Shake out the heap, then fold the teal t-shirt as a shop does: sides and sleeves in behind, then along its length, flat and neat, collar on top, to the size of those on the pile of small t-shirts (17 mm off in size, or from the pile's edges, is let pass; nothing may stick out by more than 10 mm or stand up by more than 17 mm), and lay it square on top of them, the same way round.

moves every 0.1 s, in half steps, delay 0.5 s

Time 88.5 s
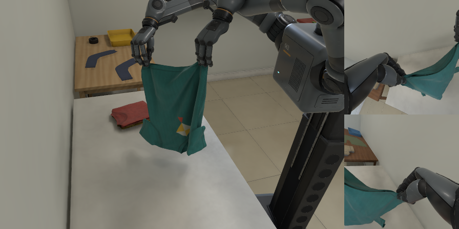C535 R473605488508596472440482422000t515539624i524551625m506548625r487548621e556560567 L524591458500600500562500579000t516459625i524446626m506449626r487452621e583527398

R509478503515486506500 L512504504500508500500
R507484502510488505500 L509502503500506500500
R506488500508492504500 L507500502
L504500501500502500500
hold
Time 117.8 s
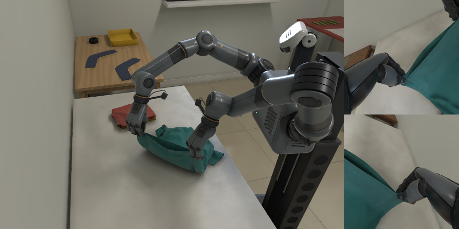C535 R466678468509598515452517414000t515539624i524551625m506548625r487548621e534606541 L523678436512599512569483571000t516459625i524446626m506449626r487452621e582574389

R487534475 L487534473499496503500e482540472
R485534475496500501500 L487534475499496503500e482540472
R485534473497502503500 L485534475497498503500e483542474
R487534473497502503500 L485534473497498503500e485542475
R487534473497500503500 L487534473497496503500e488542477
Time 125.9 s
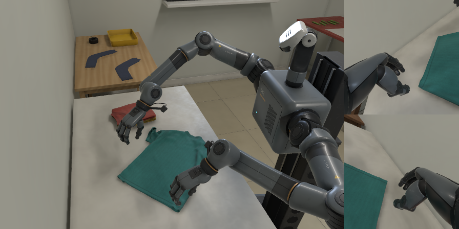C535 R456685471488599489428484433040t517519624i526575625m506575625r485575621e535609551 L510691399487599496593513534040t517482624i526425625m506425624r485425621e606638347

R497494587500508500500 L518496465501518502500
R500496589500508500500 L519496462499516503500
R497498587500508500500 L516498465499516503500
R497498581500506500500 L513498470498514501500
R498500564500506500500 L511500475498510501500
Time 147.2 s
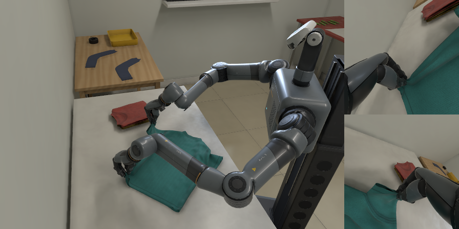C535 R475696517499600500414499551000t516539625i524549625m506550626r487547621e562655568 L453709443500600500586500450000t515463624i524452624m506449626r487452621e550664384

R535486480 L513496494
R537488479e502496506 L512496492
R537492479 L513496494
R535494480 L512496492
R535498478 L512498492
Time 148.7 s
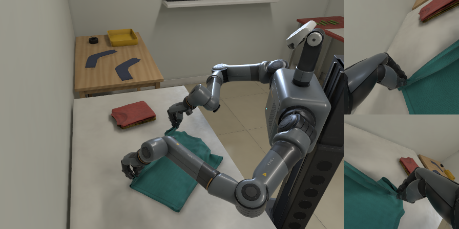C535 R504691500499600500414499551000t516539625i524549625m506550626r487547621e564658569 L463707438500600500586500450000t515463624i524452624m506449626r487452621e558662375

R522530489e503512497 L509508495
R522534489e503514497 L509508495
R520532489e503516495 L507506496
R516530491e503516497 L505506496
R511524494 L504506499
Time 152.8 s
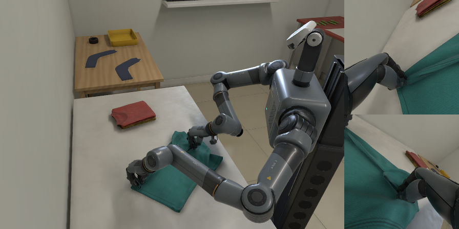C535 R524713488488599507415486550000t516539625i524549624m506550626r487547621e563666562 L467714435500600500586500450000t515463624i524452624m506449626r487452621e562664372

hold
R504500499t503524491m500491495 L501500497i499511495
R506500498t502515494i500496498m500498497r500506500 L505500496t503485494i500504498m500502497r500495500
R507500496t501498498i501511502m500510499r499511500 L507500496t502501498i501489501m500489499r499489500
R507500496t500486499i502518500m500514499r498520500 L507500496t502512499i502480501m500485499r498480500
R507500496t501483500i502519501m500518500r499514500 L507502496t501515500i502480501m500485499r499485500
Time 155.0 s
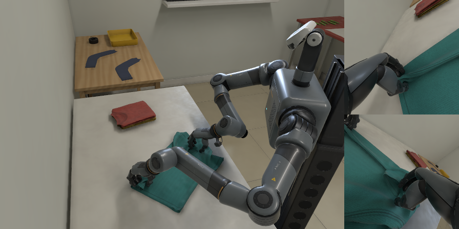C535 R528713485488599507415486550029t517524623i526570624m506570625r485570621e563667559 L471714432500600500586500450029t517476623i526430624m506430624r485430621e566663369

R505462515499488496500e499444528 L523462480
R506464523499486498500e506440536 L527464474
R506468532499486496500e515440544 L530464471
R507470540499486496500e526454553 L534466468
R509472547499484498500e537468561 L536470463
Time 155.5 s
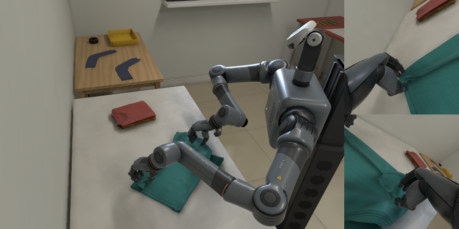C535 R529702486495600503413494549030t517524623i526570624m506570625r485570621e560657562 L474705430500600500586500450029t517476623i526430624m506430624r485430621e568658366

R511476551499486498500e546494563 L535474461e544426481
R506482544499490498500e544524549 L530480469
R505490528499490498500e540574531 L523488475
R504492524499492498500e547638510 L520494477
R503492527500494500500e556654492 L518494479e518400517
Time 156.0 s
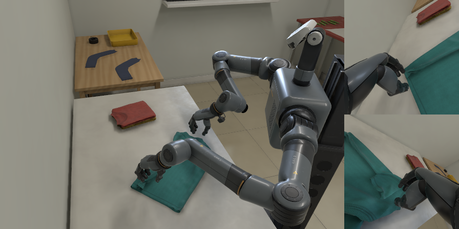C535 R531693494497600501407497536030t517524623i526570624m506570625r485570621e563642573 L482695422500600500586501450029t517476623i526430624m506430624r485430621e576646359

R503494535500494500500e564646477 L523494482499502498500
R506494544500492500500e582654454 L531492473
R509496552499492498500e591648432 L534492463
R507498546499494498500e575606433 L526490464501498502500
R504500530e549562450 L519496475500498500500
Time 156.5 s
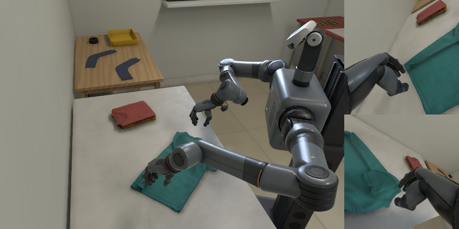C535 R532689504499600500404499527030t517524623i526570624m506570625r485570621e575657585 L489691414500600500586500450029t517476623i526430624m506430624r485430621e586627357

R500502513e520526477 L510500486
Re503506495
hold
hold
hold
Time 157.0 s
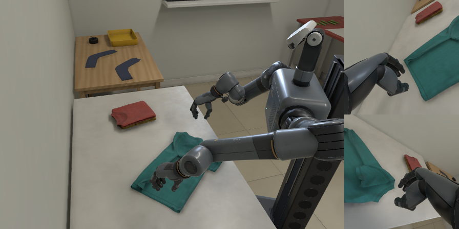C535 R534688516500600499402500520030t517524623i526570624m506570625r485570621e596694572 L497689406499600500586501449029t517476623i526430624m506430624r485430621e591598368

R499500492500502500500e486482515
R497502484500506500500e471462533
R496502476500512500500e452436546
R498502469500516500500e436412549
R499506465500520500500e427398539
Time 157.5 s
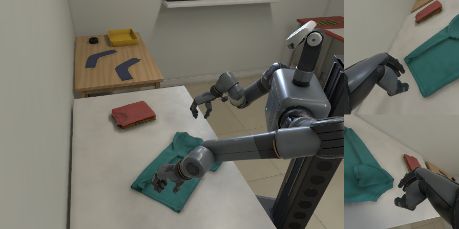C535 R534688517500600500402500520030t517524623i526570624m506570625r485570621e599697569 L498689405500600500586500450029t517476623i526430624m506430624r485430621e592597368

R497512461500524500500e424398519
R494514462499526498500e427406497
R492516463497526499500e435418482
R491518461498526501500e441432469
R491520461500524500500e447444461
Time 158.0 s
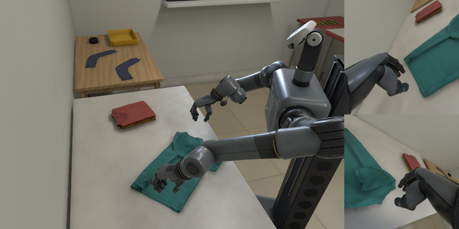C535 R534689511499600500405499530030t517524623i526570624m506570625r485570621e589684578 L498689405500600500586500450029t517476623i526430624m506430624r485430621e592597368

R492522463500524500500e453454454
R490524463500524500500e459462453
R490528463500524500500e465478446
R488532464498524501500e472488448
R489534468498520501500e477486455
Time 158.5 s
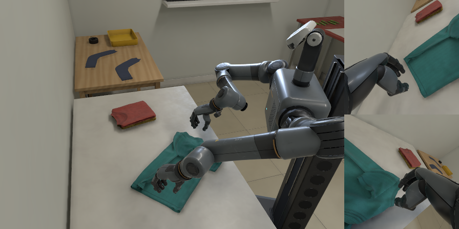C535 R532693500500600500415500552030t517524623i526570624m506570625r485570621e569660577 L498689405500600500586500450029t517476623i526430624m506430624r485430621e592597368

R491532473500518500500e480486460
R494526481500514500500e487492466
R494518487500508500500e492496475
R496508493500504500500e496498487
Re499500496
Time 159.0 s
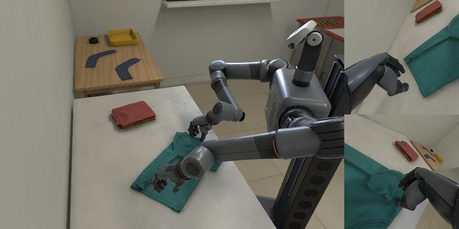C535 R529700491500600500428500569030t517524623i526570624m506570625r485570621e559651563 L498689405500600500586500450029t517476623i526430624m506430624r485430621e592597368

hold
R503500501
hold
R500504500e498490501
R500508500e497486497
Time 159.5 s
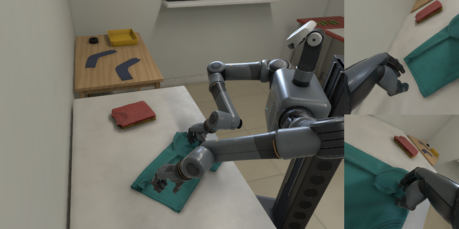C535 R527707486500600501436500577030t517524623i526570624m506570625r485570621e555649555 L498689405500600500586500450029t517476623i526430624m506430624r485430621e592597368

R499512503e497486499
R501516502e497488499
R501520504e498488501
R501522504e497488499
R501520502e498492494
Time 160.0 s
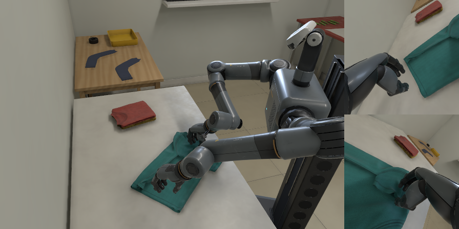C535 R527707486500600500436500577030t517524623i526570624m506570625r485570621e555648555 L498689405500600500586500450029t517476623i526430624m506430624r485430621e592597368

R501518502e498494494
R501514502e499496496
R501510502
hold
Rm500501500
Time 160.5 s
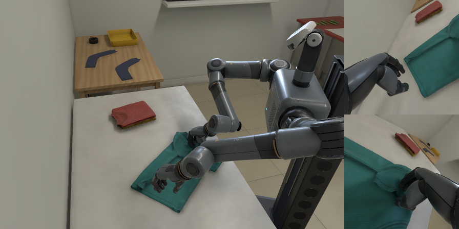C535 R527713486500600500436500577030t517524623i526570624m506570625r485570621e554645554 L498689405500600500586500450029t517476623i526430624m506430624r485430621e592597368

Rt500501500i500500501
hold
Rt500503500i500499500m500498500r500497500
Rt500505500i499495500m500495500r500495500
Rr500495500
Rt500504500m500495500r500494500
Rt500504500i499495500m500495500r500494500
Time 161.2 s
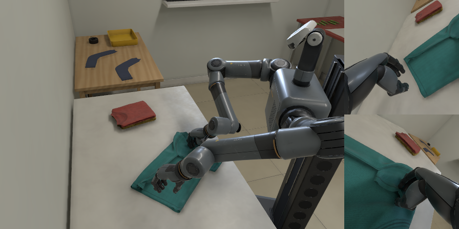C535 R527714486500600500436499577029t517524623i526569625m506569624r485570621e554644553 L498689405500600500586500450029t517476623i526430624m506430624r485430621e592597368

Rt500504500i499494500m500495500r501494500
Rt500504500m500495500r501494500
Rt500504500i499494500m500495500r501494500
R502508499t500504500i499494500m500495500r501494500
Rt500505500i499494500m500495500r501494500
Rt500505500i499493499m500495500r501494499
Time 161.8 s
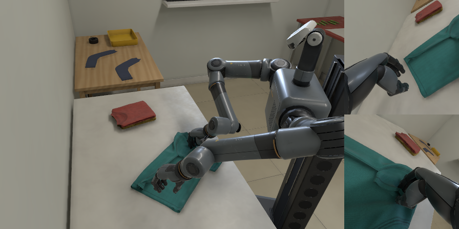C535 R527714487499600501436499577018t517529624i525564625m506563624r486562621e554644553 L498689405500600500586500450029t517476623i526430624m506430624r485430621e592597368

Rt500506500i500499499m500495500r500495499
Rt500507499m500495499
Rt500508499m500494499
Rt500506498i500496499m500498499
Rt501511496i499493498m500497498
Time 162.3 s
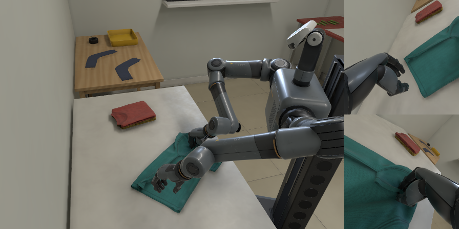C535 R527714487499600501436499577006t517534624i524556625m506556625r487553622e554644553 L498689405500600500586500450029t517476623i526430624m506430624r485430621e592597368

Rt502516494i499490497m500495497
Rt502517494
hold
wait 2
R503504501
R501498502
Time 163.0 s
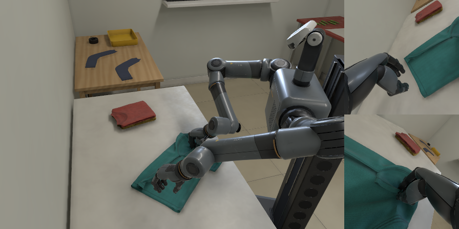C535 R527714487499600500436499577000t516536624i524554624m506553625r487548621e554644553 L498689405500600500586500450029t517476623i526430624m506430624r485430621e592597368

R498492501
R496486501
R495480504e498478501
R495476504e497470499 L501500502
R494476502e497468499
R494480500e497472497 L500500500
R496486501e500484500
R498490501e501494502
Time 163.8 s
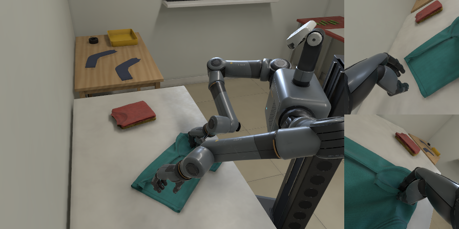C535 R526713487500600500436500577000t516536624i524553624m506553625r487548621e554643554 L498689405500600500586500450029t517476623i526430624m506430624r485430621e592597368

Re500498500
hold
hold
hold
hold
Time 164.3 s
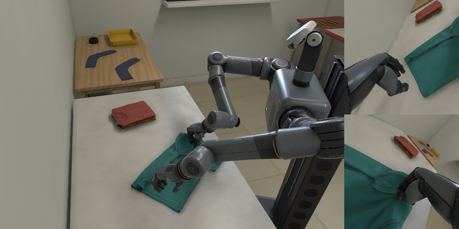C535 R525707487500600500436500577000t516536624i524553624m506553625r487548621e554636554 L498689405500600500586500450029t517476623i526430624m506430624r485430621e592597368

hold
R501500502
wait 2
R500500500
hold
R502504499t502514495i500495498m500496498r500502501
R506508498t501505498i500503500m500503499r499509501
R506508498t501494499i501511500m500511499r499513501
Rt500489500i501514500m500514500r499516500
R502502499t500487500i501512500
Rt500493500i501506500r499508500
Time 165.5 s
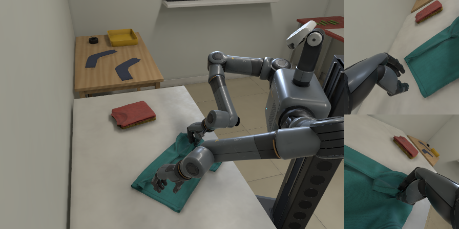C535 R525707487500600500436500577000t516536624i524553624m506553625r487548621e554635554 L498689405500600500586500450029t517476623i526430624m506430624r485430621e592597368

hold
hold
hold
hold
hold
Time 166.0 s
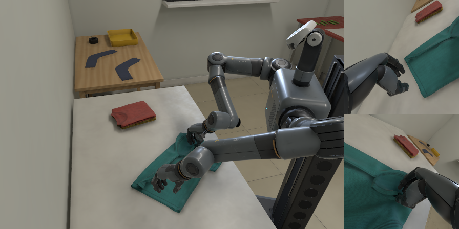C535 R526708487500600500436500577022t517528624i525566624m506566625r486564621e554636554 L498689405500600500586500450029t517476623i526430624m506430624r485430621e592597368

hold
R501504502
R501508502
R500506500
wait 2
Rt500503500i500498500m500497499r500496499
Rt500505500i500496500m500494499r501494499
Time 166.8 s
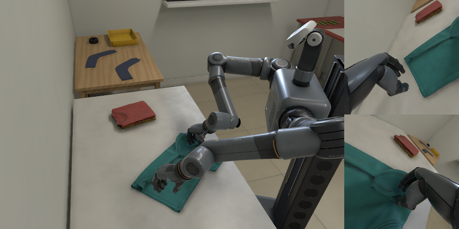C535 R526709487500600500436500577026t517526623i525568624m506568625r486568621e554636554 L498689405500600500586500450029t517476623i526430624m506430624r485430621e592597368

Rm500495500
R502500499t500504500i500496500m500496500r500495500
Rt500503500i500496500m500496500r500496500
Rt500503500i500496500m500495500r500496500
Rt500503500i500496500m500496500r500496500
Rt500503500i500496500m500495500r500496500
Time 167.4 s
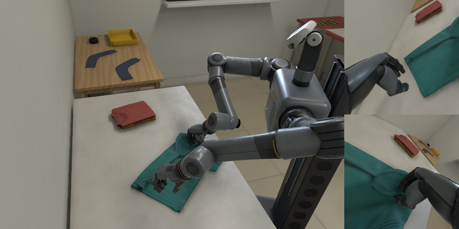C535 R526709487500600500436500577019t517529623i525565624m506564624r486564621e554637553 L498689405500600500586500450029t517476623i526430624m506430624r485430621e592597368

Rt500504500i500496500m500495500r500496500
Ri500496500m500495500r500496500
Rt500504500i500496500m500495500r500496500
Rt500504500i500495500m500495500r500495500
Rt500504500i500495500m500495500r500495500
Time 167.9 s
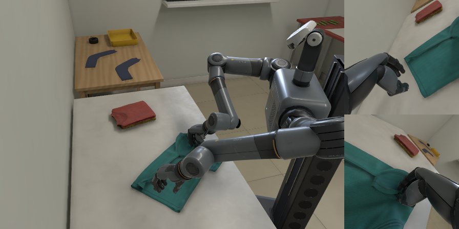C535 R526709487500600500436500577009t517534623i525560624m506558624r486558621e554637553 L498689405500600500586500450029t517476623i526430624m506430624r485430621e592597368

Rt500505500i499495500r500495500
Rt500507500i499494499
Rt500506498i500496498
Rt501512496i499492497m500494497
Rt502518494i499489496m500493497
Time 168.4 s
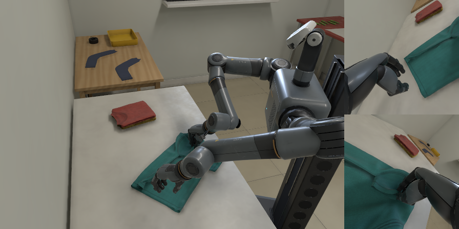C535 R526709487500600500436500577000t517537624i524554625m506551625r487551621e554637553 L498689405500600500586500450029t517476623i526430624m506430624r485430621e592597368

Rt502520494m500494497
hold
hold
R502500499
hold
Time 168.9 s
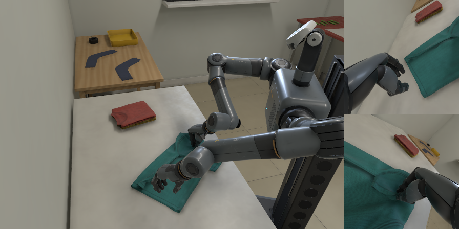C535 R526709487500600500436500577000t516537625i524550625m506549626r487547621e554637553 L498689405500600500586500450029t517476623i526430624m506430624r485430621e592597368

R504500499
hold
hold
R501500497
hold
R502498499
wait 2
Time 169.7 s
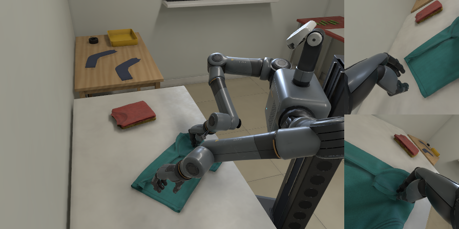C535 R527710487500600500436500577000t516537625i524551625m506550626r487547621e554637553 L498689405500600500586500450029t517476623i526430624m506430624r485430621e592597368

hold
R500498500
R498496501
R494492502
R493488504
R491486505
R491484503
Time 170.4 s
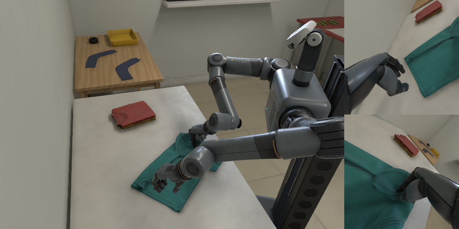C535 R527709486500600500436500577000t516537625i524551625m506550626r487547621e554637553 L498689405500600500586500450029t517476623i526430624m506430624r485430621e592597368

R491484503
R491484505
R491486505e501482504
R492488503e500472500
R494490502e500472494
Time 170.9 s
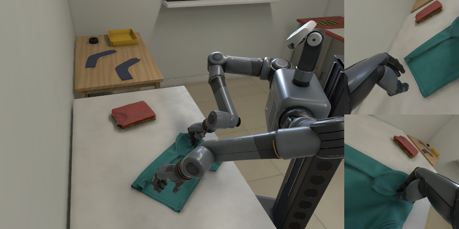C535 R526707487500600500436500577000t516537625i524551625m506550626r487547621e554636554 L498689405500600500586500450029t517476623i526430624m506430624r485430621e592597368

R496492501e501478496
Re501486496
R499498503
hold
hold
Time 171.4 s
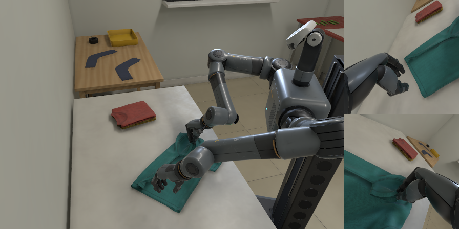C535 R523703488500600500436500577000t516537625i524551625m506550626r487547621e554632555 L498689405500600500586500450029t517476623i526430624m506430624r485430621e592597368

R496494501500498500500
R488488502500496500500
R478480505500492500500
R473476507500490500500
R468472511500488500500
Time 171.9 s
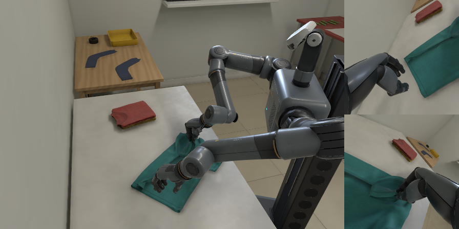C535 R522702488500600500436500577000t516537625i524551625m506550626r487547621e554628554 L498689405500600500586500450029t517476623i526430624m506430624r485430621e592597368

R462472513498486501500
R460478513498484501500
R459482516500484500500
R456484519500484500500
R456486519500482500500
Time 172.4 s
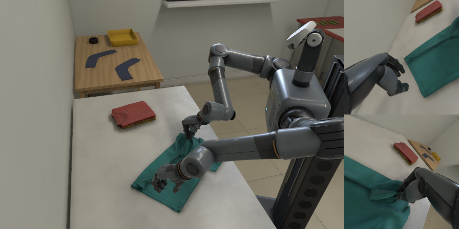C535 R519699489500600500432500574000t516537625i524551625m506550626r487547621e555626556 L498689405500600500586500450029t517476623i526430624m506430624r485430621e592597368

R454488520500482500500e509486516
R454490520500484500500e509488516
R454492520501484502500
R454496520501482502500
R454502521498482501500
